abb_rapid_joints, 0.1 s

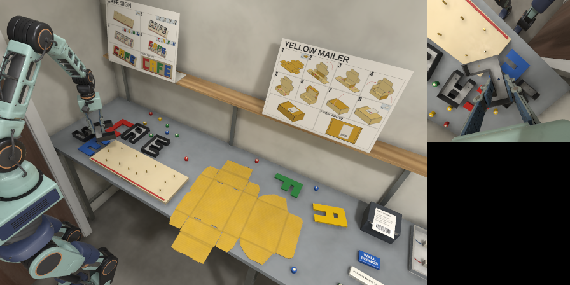R joints -8 37 17 108 -17 37 -21, 469 171 895, -1 0 -100, -83 56 0, 31. Torso joints 394. Base. Camera -151 -836 1760, 66 36 -66, 52 -85 5
MoveAbsJ [-8.1,37.5,16.5,107.9,-16.6,37.3,-21.0], vmax, fine, tool0;
g_MoveTo 31.0;
Set_torso [394.0];
Set_base [0.0,0.0,0.0];

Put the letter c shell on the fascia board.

MoveAbsJ [-9.3,36.4,12.1,110.8,-12.7,34.7,-9.3], vmax, fine, tool0;
g_MoveTo 19.6;
Set_base [0.0,0.2,0.0];
